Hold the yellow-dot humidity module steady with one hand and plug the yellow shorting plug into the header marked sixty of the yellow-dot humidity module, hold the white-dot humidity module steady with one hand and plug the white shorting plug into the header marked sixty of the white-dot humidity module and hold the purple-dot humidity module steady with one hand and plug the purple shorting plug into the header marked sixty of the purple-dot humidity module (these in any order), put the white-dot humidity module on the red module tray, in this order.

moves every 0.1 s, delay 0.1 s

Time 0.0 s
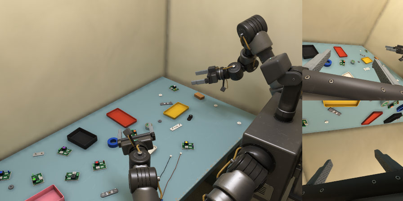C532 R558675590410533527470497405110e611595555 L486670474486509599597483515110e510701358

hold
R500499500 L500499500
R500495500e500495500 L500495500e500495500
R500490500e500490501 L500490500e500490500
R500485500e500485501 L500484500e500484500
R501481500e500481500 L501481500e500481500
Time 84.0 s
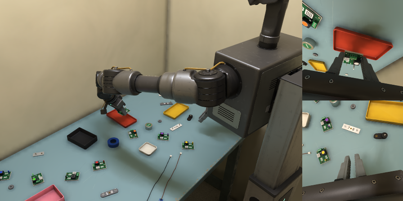C532 R564713545452587513525500597013e660701541 L460720569532587538423500564043e468630493

L498513501
L500507500
hold
hold
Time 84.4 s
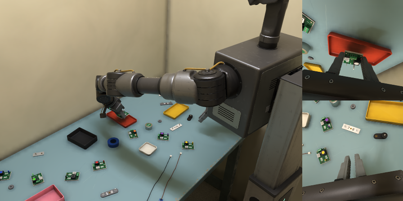C532 R564713545452587513525500597013e660701541 L460724569532587538423500563043e470632495

hold
L500505500500499500500
L500510501
L500514501
L500514501
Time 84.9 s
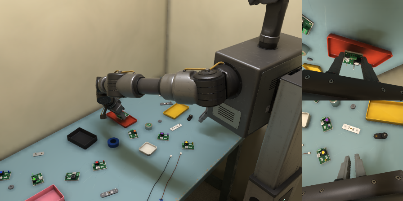C532 R564713545452587513525500597013e660701541 L460726569531587539422500563043e472635496

L500511499
L500506500
L500502500
L501501500
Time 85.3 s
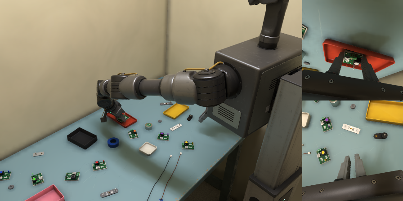C532 R564713545452587513525500597013e660701541 L460730569531587539422500563043e474638497

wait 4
L500500500
L500501500500499500510
hold
L500501499500500500500
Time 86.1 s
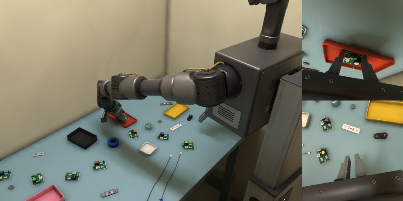C532 R564713545452587513525500597013e660701541 L460730569531587539422500562044e473638497

hold
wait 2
L500500500
L500499500
L500496500
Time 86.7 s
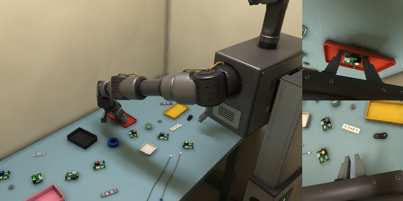C532 R564713545452587513525500597013e660701541 L460731569531587539422500562053e473638497

L500491500
L500485500
L500480500
L501478499501500500504
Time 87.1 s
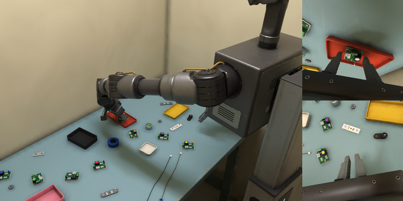C532 R564713545452587513525500597013e660701541 L460725569531587539422500562053e470634495

L505480497502502503500e484482482
L510484494502503506500e483482477
L517490489504505510500e482486472
L522495486505507513500
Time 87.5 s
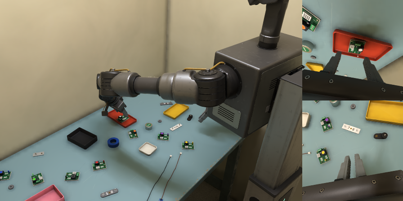C532 R564713545452587513525500597013e660701541 L464719567525588541425491565057e464627485

L525497484506509515500
L526498484506509516500
L527498484506509517500
L527499484505509517500
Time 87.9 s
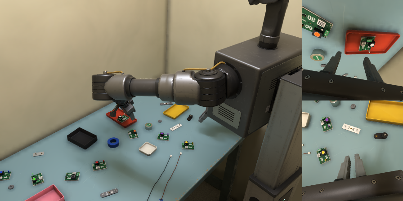C532 R564713545452587513525500597013e660701541 L474717560510588546438469572057e459625475

L527500483504509517500
L526500483504508517500
L526499484502508517500e501500504
L525499484499508516504e504499513
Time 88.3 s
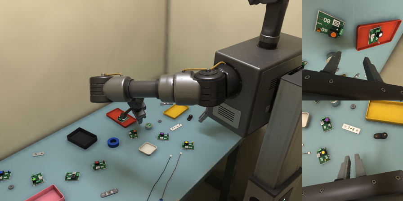C532 R564713545452587513525500597013e660701541 L486717553494587550457453577057e459625473

L526499485495508515500e507495525
L525500485492508513500e513492535
L524500486489508512500e518490544
L524500486487508512500
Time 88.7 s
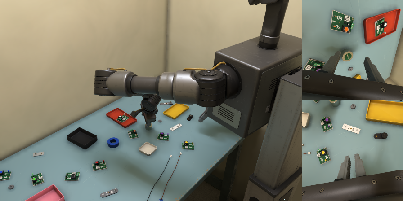C532 R564713545452587513525500597013e660701541 L496717547482589543476454586061e463623486

L524499486486508512500
L523499486485508512500
L523499485485508511500
L523499486485507511500e545488553
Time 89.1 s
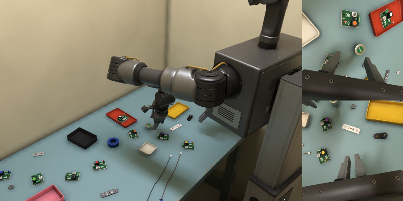C532 R564713545452587513525500597013e659702541 L506716541472592528493469595061e476620507

L523499485484507510500e553482552
L522499486484507510500e556478549
L520502486485507509500e555484540
L516507488487506508500e547494530
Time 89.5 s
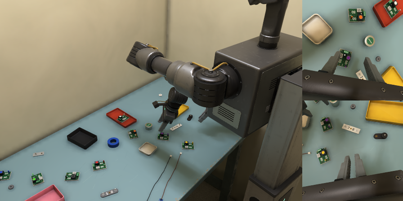C532 R564713545452587513525500597013e660702541 L515717536462592512507490599061e497613526

L507513492491503505500e530505516
L501519496494502503500
L497518498
L497513500
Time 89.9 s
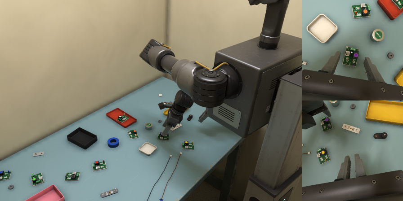C532 R564713545452587513525500597013e660701541 L517723534458591505511500599061e505617531

L498506500
hold
hold
L500505500
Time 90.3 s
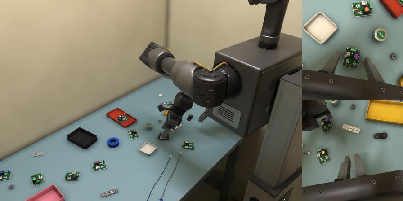C532 R564713545452587513525500597013e660701541 L517725534458591505511500599061e504618530

L499509501
L500513500
L500514501500501500500
L500512500
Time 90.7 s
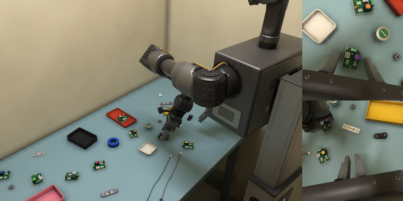C532 R564713545452587513525500597013e660701541 L516729534458591505512500599061e504622530

L500509500
hold
hold
L500500500
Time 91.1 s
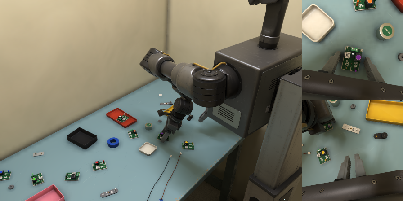C532 R564713545452587513525500597013e660701541 L516732534458591505512500599061e505624530

L500500500500500500460
L500500500500500500460
L500500500500500500460
L500500500500500500460
L500500500500500500490
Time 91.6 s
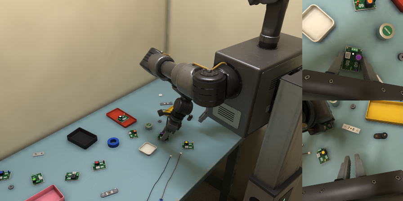C532 R564713545452587513525500597013e660701541 L516732534458591505512500599044e505624530

L500500500500500500490
L500500500500500500490
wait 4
L500496500
L500492500
L500484500
L499479499
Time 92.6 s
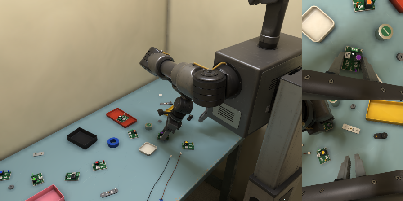C532 R564713545452587513525500597013e660701541 L516730534458591505512500599044e504622530

L492479498
L483481497e485480494
L469487493500501500500e471481486
L456493490500502499500e463484476
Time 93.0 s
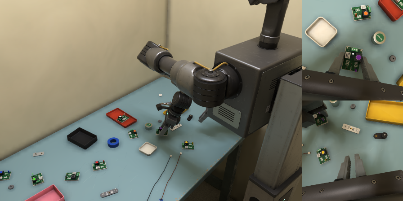C532 R564713545452587513525500597013e660701541 L512721533458591505512500599044e498614527

L448496488500502499500e450493463
L445497487500502500500e444501453
L444498487500502500500e444505445
L444499487501503500500e449505440
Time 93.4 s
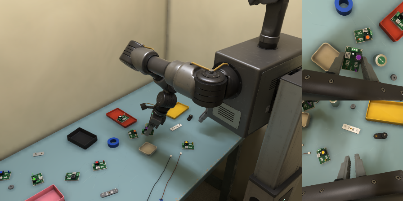C532 R564713545452587513525500597013e660701541 L491719528459591506515500599043e476613509

L445498488501503500500e455510435
L444497487500503500500e462511433
L443497487500502500500e469511434
L444498487501502500500
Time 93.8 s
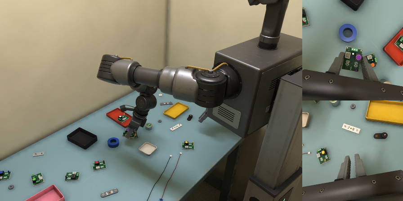C532 R564713545452587513525500597013e660701541 L467719522459591508519500598043e460616481

L445498487501503501500
L445497488500503501500
L444497488500503500500
L444497488
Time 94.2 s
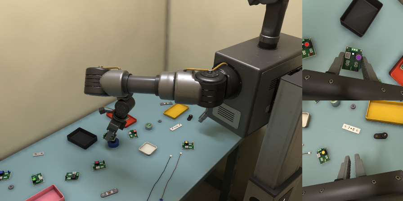C532 R564713545452587513525500597013e660702541 L444718516459591509522500598043e455615463

L445497488501503500500
L444497487e497502475
L445497487500503501500
L445498487
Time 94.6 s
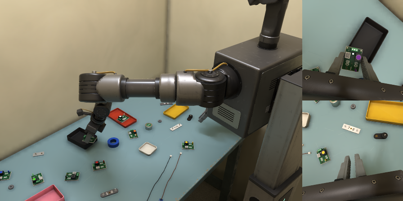C532 R564713545452587513525500597013e660701541 L421717510460591511525500597043e454615453

L448500489500502500500
L452503489500502500500
L465511492500502501500
L479518495
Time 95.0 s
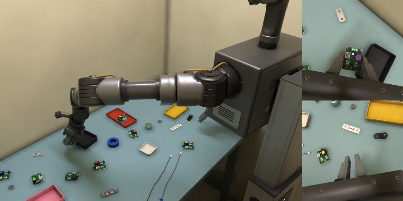C532 R564713545452587513525500597013e660701541 L400718505460591512528500596043e454619454

L491519499
L498515500
L501508501
hold
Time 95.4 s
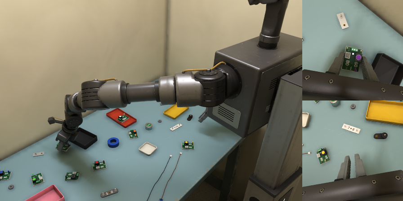C532 R564713545452587513525500597013e660701541 L396725504460591512529500596043e455624457

L501500500
hold
L500501500
L500505500
L500511500
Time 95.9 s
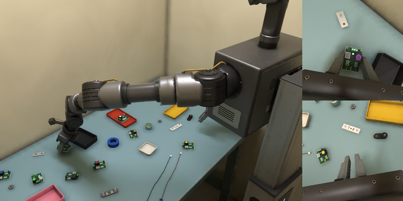C532 R564713545452587513525500597013e660701541 L396725504460591512529500596043e455624458

L500515500500501500500
L500515500
L500511500
L501506500
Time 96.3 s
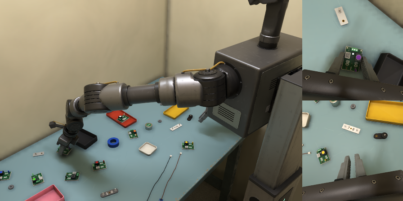C532 R564713545452587513525500597013e660701541 L396731504460591512530500595043e456629460

L501502500
hold
L500501500
hold
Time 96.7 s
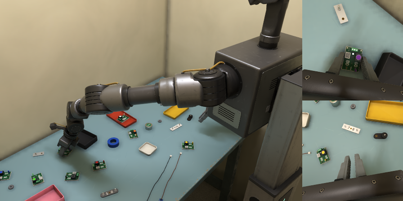C532 R564713545452587513525500597013e660701541 L397732504460591513530500595043e457629460

L500501500500500500510
hold
hold
hold
hold
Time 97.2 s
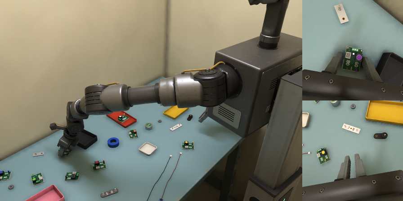C532 R564713545452587513525500597013e660701541 L397732504459591513530500595053e457629460

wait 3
L499499500
L499495500
L500490500
L500483500
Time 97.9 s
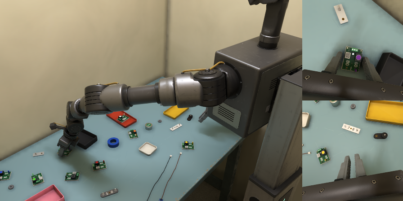C532 R564713545452587513525500597013e660701541 L396731504460591513530500595053e456627459

L500478500
L500476497500500501500
L499475494501500502500e495481484
L498474488502500505500e495480476
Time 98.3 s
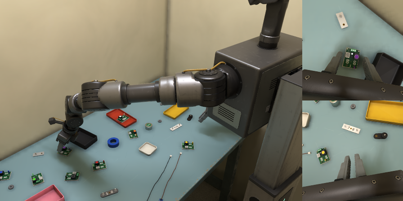C532 R564713545452587513525500597013e660701541 L397722504459590513530500595053e454620454

L498474482503500508500
L498476478504500510500
L497478478504500511500e501494458
Re499500499 L497483483503500508500e502499467
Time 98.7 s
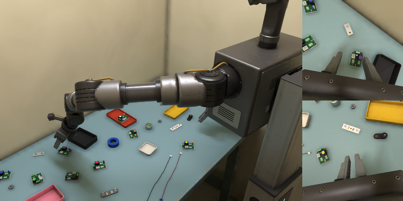C532 R564713545452587513525500597013e660701541 L396712497450585516530500595053e454615442

L498488489502500505500
L499494495501500503500
hold
hold
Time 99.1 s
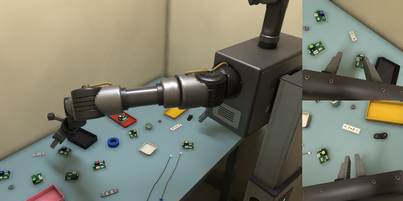C532 R564713545452587513525500597013e660701541 L395707492442579519530500595053e455614432

hold
hold
hold
hold
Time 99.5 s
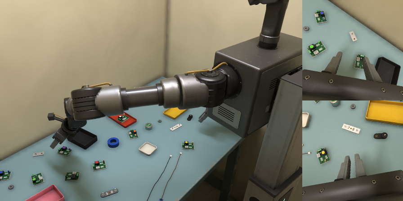C532 R564713545452587513525500597013e660701541 L395707492442579518530500595053e455614432

hold
hold
hold
hold
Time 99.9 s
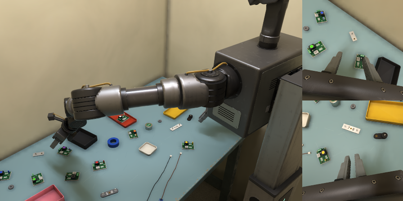C532 R564713545452587513525500597013e660701541 L395707492442579518530500595053e455614432

done
